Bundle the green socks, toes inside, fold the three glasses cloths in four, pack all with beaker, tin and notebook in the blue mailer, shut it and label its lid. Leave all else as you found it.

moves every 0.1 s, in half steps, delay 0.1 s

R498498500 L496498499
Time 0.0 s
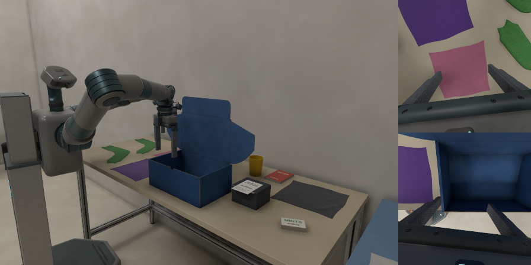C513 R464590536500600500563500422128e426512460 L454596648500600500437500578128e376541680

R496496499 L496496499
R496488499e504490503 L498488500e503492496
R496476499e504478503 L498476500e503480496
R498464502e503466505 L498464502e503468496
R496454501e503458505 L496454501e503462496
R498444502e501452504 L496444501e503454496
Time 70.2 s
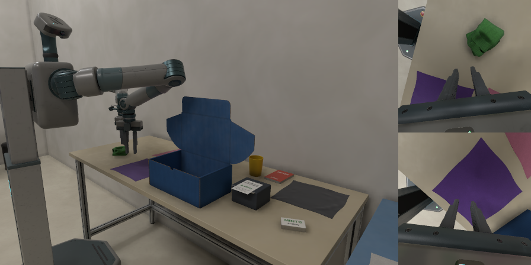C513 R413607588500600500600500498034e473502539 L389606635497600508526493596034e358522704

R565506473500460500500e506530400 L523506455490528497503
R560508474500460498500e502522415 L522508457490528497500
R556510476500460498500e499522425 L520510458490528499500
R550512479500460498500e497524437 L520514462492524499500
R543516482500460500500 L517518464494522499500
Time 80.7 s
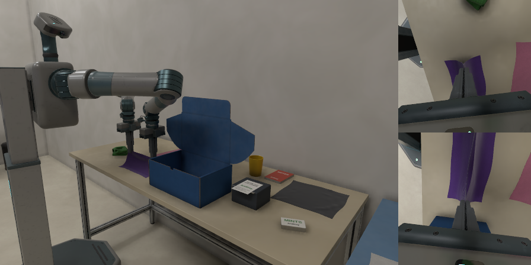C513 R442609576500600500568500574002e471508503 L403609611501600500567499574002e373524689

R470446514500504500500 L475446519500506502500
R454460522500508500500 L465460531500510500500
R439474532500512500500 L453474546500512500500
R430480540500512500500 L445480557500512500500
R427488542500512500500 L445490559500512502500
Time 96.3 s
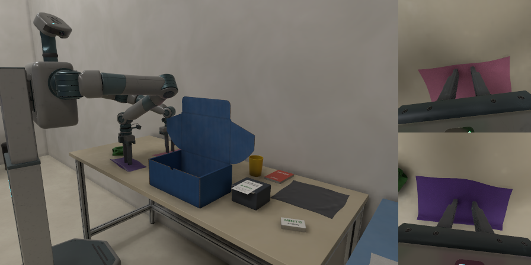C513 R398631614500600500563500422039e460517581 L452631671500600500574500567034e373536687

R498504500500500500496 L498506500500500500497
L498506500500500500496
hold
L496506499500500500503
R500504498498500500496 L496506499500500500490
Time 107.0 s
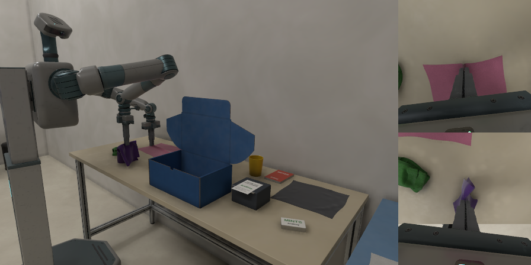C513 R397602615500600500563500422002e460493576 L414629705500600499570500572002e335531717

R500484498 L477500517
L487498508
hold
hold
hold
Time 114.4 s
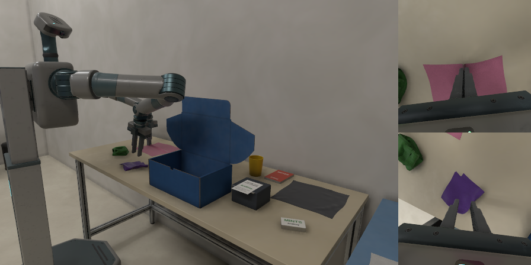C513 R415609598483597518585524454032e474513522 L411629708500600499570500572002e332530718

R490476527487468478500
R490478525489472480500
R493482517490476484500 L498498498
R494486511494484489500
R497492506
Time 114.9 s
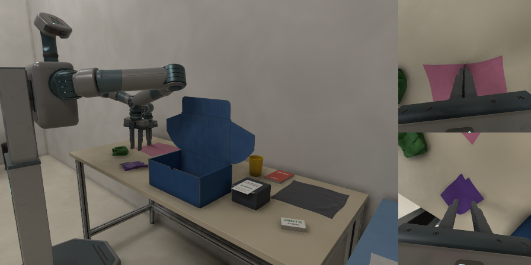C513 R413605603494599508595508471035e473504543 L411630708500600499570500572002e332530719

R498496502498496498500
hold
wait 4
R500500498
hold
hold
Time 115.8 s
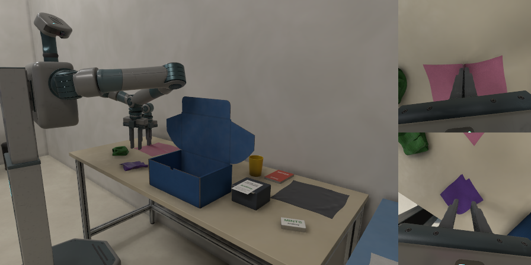C513 R413605603495600507596507472035e472504544 L411630708500600499570500572002e332530719

R500498498
hold
hold
R496498512500494500500
R496496528498486498500
R491494551497476495500
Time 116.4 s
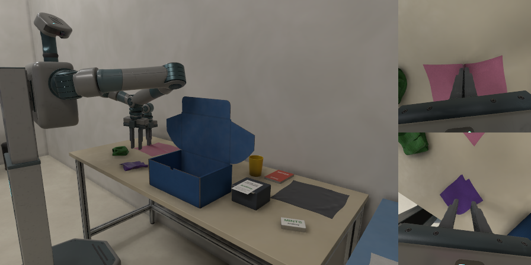C513 R413605605495600507597507476035e472503546 L411629708500600499570500572002e332530719

R486492569497468495500
R484490583497464495500
R485488587497462495500
R488490583497460493500e467482588
R494492580497460493500
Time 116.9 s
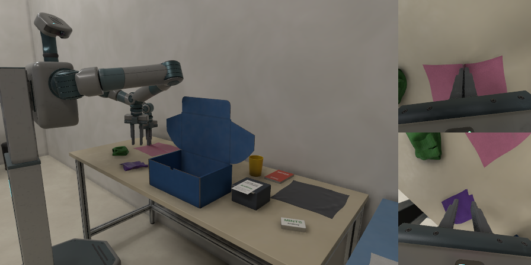C513 R411603623497600502600503503035e466500566 L411630708500600499570500572002e332530719

R507494576497460493500
R520496574499460496500
R536502574500460498500
R549508578500460500500
R563518582500460500500e488528531
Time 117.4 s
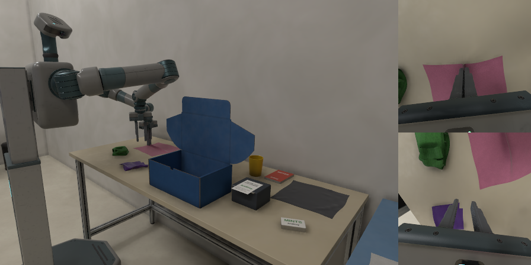C513 R416603640500600500594501533035e461500577 L411630708500600499570500572002e332530719

R573524585502462498500e485534534
R580530586502462498500e485542532
R583534583502462498500e483548534
R582540575502466498500e481552536
R579546566502470498500
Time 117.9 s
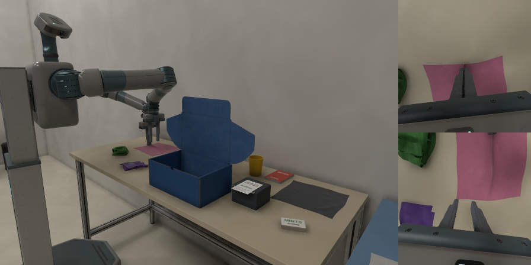C513 R433610659499600499581501559035e457509585 L411630708500600499570500572002e332530719

R571552557502476498500
R564556548502482498500
R549548535502486498500
R537536524
R518518513502496498500
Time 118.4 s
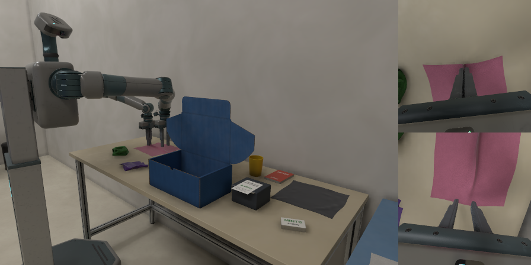C513 R446621670499600499572501570035e452521591 L411630708500600499570500572002e332530719

hold
hold
hold
hold
R500498498
hold
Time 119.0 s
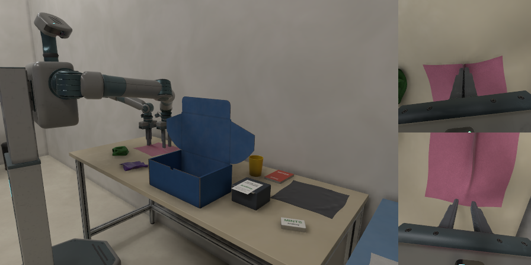C513 R447622671500600500571500570035e452522592 L411630708500600499570500572002e332530719

R500502498
R501510496
R501520496
R501530496
R500532498500498498500e489524508
R501528496e491520507
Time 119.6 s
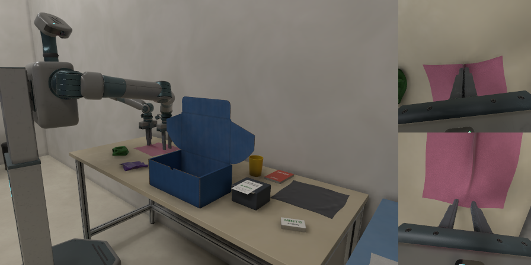C513 R448627671500600500571500570035e451526592 L411630708500600499570500572002e332530719

R501518496e491512509
hold
hold
hold
hold
hold
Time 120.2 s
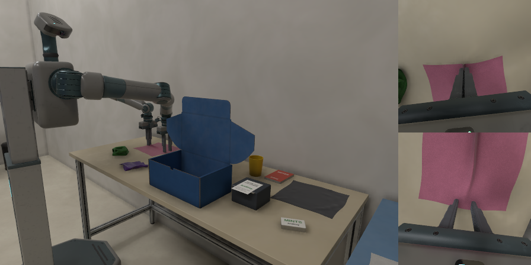C513 R448630671501600500571500571035e450526593 L410630708500600499570500572002e332530719

hold
hold
R501496496
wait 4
R499500496
R499502496
R499504496
R498506498
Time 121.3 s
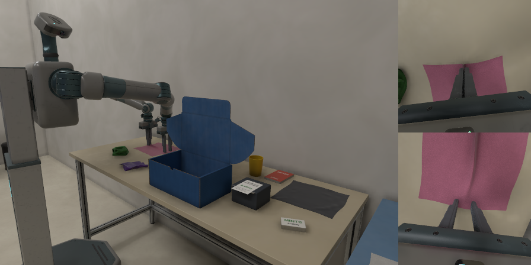C513 R448630670501600500571500571035e451527593 L411630708500600499570500572002e332530719

R498506498
R500506498
hold
R500506498502500500497
R500504498
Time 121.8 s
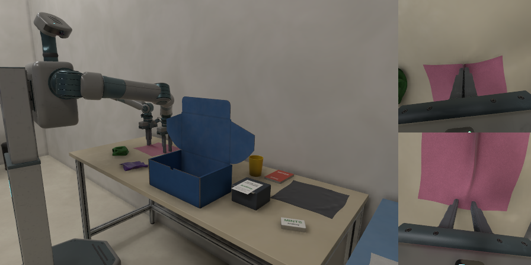C513 R448631671500600500571500571032e450527593 L410629708500600499570500572002e332530719

hold
hold
R501504496500502500496
hold
R498502498500500500497
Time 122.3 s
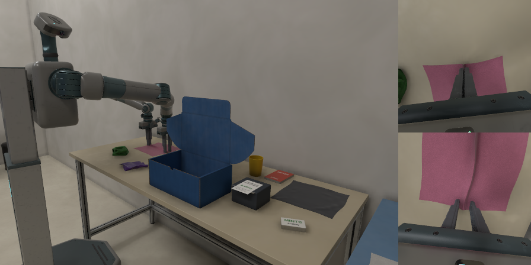C513 R448631671500600500571500570028e450527593 L410630708500600499570500572002e332530718

hold
R498504498500500500496
hold
R501502496500500500497
hold
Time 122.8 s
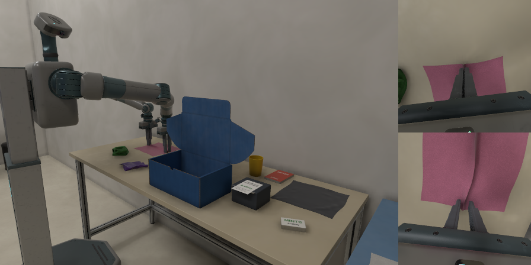C513 R448631671500600500571500571019e450527593 L410630708500600499570500572002e332530719

R501504496502500500496
hold
R499504496500500500497
hold
R499504496500500500497
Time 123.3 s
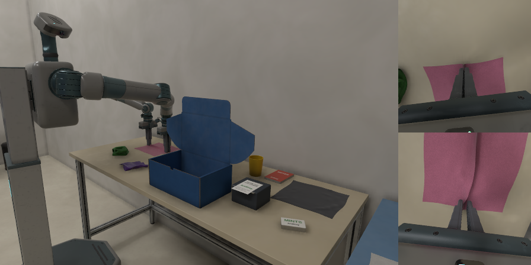C513 R448631671500600500571500571012e450527593 L410630708500600499570500572002e332530719

hold
R501504496500500500497
hold
hold
hold
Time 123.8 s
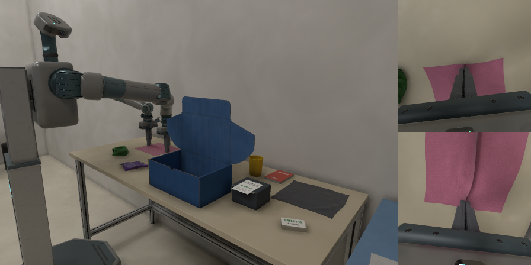C513 R448631671500600500570500571002e450528593 L410630708500600499570500572002e332530719

hold
hold
hold
R500502498
hold
R500504498
hold
hold
hold
hold
hold
hold
hold
hold
hold
hold
hold
hold
hold
hold
hold
hold
hold
hold
hold
R501502496
hold
R500504498
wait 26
R501492496 L500488498
R501480496502502500500 L500478498
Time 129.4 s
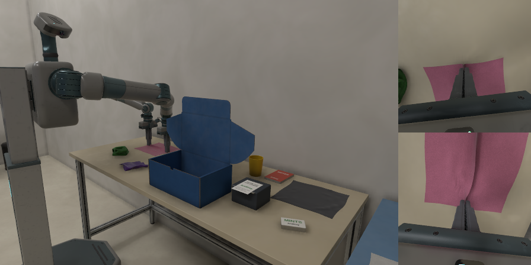C513 R448631671500600500570500571002e450528593 L410629708500600499570500572002e332530719

R501458496502502500495 L500462498502502500500
R499440496 L498450498
R497432495 L498440498
R499428496500502500500 L498436498500502500500
R498426500e504458499 L498432502
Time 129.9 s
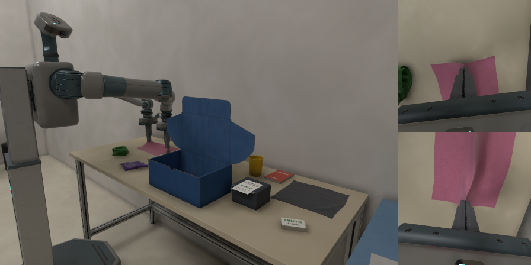C513 R448621670500600501571499570002e453520590 L411620708500600500570500571002e330524720

R499424504e502456502 L499428504500502502500e502482502
R499426508500502500500e499458508 L501426510502502502500e502460502
R496430514 L500430516e500456502
R495442521500504500500 L502440527500504500500e498460502
R493456531500504500500 L501456536500504500500
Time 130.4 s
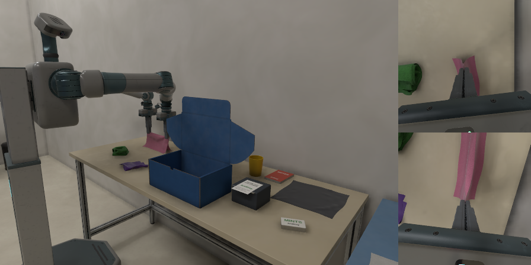C513 R448605673500600501572499569002e453510591 L411605711500600501571500570002e328516721

R491470545500506500500 L498470552500506500500
R488482555500506500500 L497482564500506500500
R485500559500506500500 L496500568500506500500
R484516552 L493516560502506500500
R476528523502504498500 L482528526
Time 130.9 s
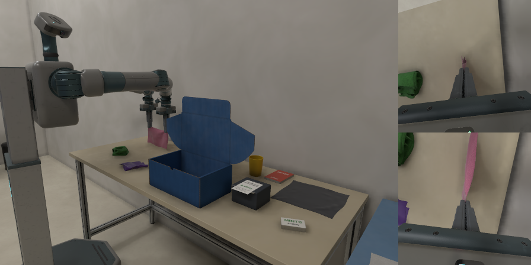C513 R445600684500600500575500566002e444512602 L410601724500600499575501567002e327515722

R469534489 L471532492502502498500
R464534469507502493500 L462534470507500493500
R461536460512500488500 L459536462512500486500
R461538462517500480500 L461538464517500480500
R462538466520500477500e517480480 L462540466520500477500e439518513
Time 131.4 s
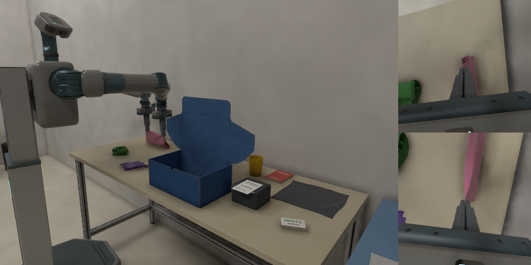C513 R439609682506600505576492565002e448513597 L404609722505600505575493566002e316519725

R464538469522500475500e507480491 L464540467522500475500e440518511
R466540467524500475500 L466538467522500473500
R464540467524500473500 L466538467522502473500
R464540467524500473500 L466538467522502471500
R464538469522500473500 L466538467522500471500
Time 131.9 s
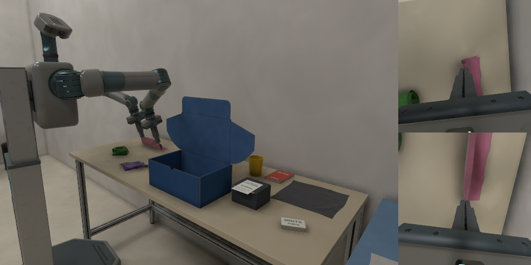C513 R431618675526594522571466561002e449510596 L396618715524594522571467562002e303525727

R466538469522500473500 L466538469524500471500
R468536471522500475500 L468536471524500473500
R471532474522500477500 L474532472522500477500
R477524478517500480500 L479522479517500480500
R482516483512500486500e491546505 L486514484512500486500
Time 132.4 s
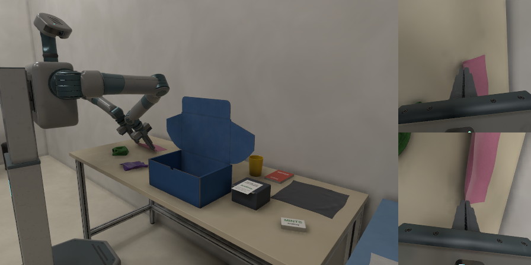C513 R424626669543582537563443554002e446520600 L389627709542583537562444554002e294538725

R491508491507500491500e496536499 L491508491
Re501522496
hold
hold
R498498498
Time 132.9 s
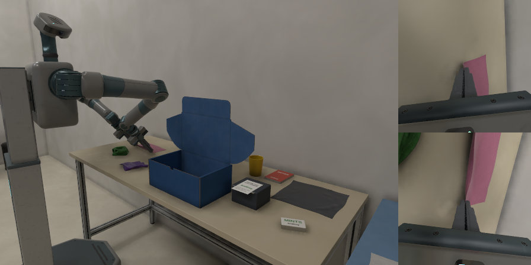C513 R422628667547578541559438551002e445525599 L387628708546579540559439552002e292540724

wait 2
R500496498500500500510 L500494498500500498510
R500494498500500500511 L500494498500500498511
L500494498
L498496498
R497498495 L497496495
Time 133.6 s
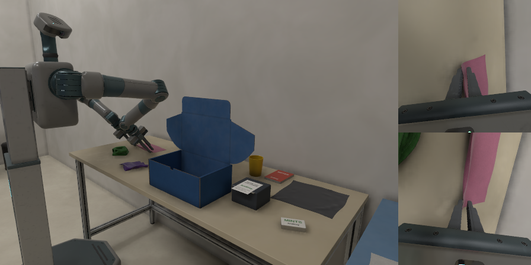C513 R422628668547578541559438551013e445524600 L387628708547579540559438552013e292540724

R495498493 L493498493
R491498491 L491498491
R489498490 L489498490
R488498488 L488498488
R488498488 L488498488
